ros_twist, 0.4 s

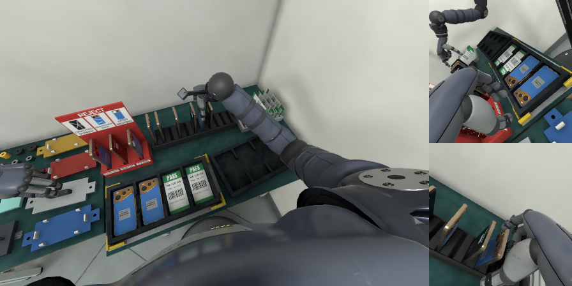R 569 -95 197, 6 15 -99, 100 5 6, 62, tips 15 -6 124, 15 99 125, 6 43 74, -10 40 66, -22 39 60. L 367 400 211, 1 -17 -99, 11 98 -17, 28, tips 15 -26 125, 23 -68 125, 6 -68 125, -10 -40 66, -21 -39 60. Base. Camera 116 -20 674, 50 -15 -85, -29 -96 0

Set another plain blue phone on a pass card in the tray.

right_twist: {linear: {x: 0.084, y: -0.117, z: -0.003}, angular: {x: -0.15, y: 0.13, z: 0.00}}
right_gripper: {position: 0.062}
right_thumb: {thumb_x: 0.000, thumb_y: 0.000, thumb_z: 0.000}
right_index: {index_x: 0.000, index_y: 0.000, index_z: 0.000}
right_middle: {middle_x: 0.000, middle_y: 0.000, middle_z: 0.000}
right_ring: {ring_x: 0.000, ring_y: 0.000, ring_z: 0.000}
right_little: {little_x: 0.000, little_y: 0.000, little_z: 0.000}
left_twist: {linear: {x: 0.000, y: 0.000, z: 0.000}, angular: {x: 0.00, y: 0.00, z: 0.00}}
left_gripper: {position: 0.028}
left_thumb: {thumb_x: 0.000, thumb_y: 0.000, thumb_z: 0.000}
left_index: {index_x: 0.000, index_y: 0.000, index_z: 0.000}
left_middle: {middle_x: 0.000, middle_y: 0.000, middle_z: 0.000}
left_ring: {ring_x: 0.000, ring_y: 0.000, ring_z: 0.000}
left_little: {little_x: 0.000, little_y: 0.000, little_z: 0.000}
cmd_vel: {linear: {x: 0.000, y: 0.000}, angular: {z: 0.000}}
